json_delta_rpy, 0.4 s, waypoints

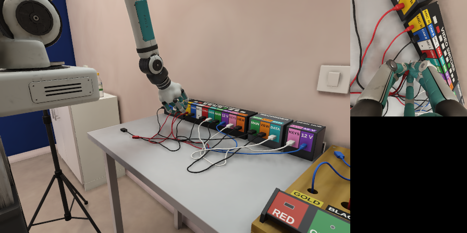R 578 54 106, 60 3 -80, 11 -99 5, 8, tips 0 -11 145, 10 -4 145, 5 8 145, -6 14 146, -13 -8 146. Base. Camera -31 -608 350, 62 72 -29, 75 -66 -3

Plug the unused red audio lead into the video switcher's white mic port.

{"arm": {"position": {"x": 25.1, "y": 2.6, "z": -12.8}, "rotation": {"roll": 10.7, "pitch": -4.4, "yaw": -14.0}, "grip": 0.00, "thumb": {"thumb_x": 0.0, "thumb_y": -1.0, "thumb_z": 0.0}, "index": {"index_x": -1.2, "index_y": 1.1, "index_z": -1.1}, "middle": {"middle_x": -1.0, "middle_y": -1.0, "middle_z": -1.0}, "ring": {"ring_x": -1.0, "ring_y": -6.0, "ring_z": -2.0}, "little": {"little_x": 2.1, "little_y": 5.1, "little_z": -2.1}}, "base": {"forward": 0.1, "left": 0.0, "turn_left": 0.0}}
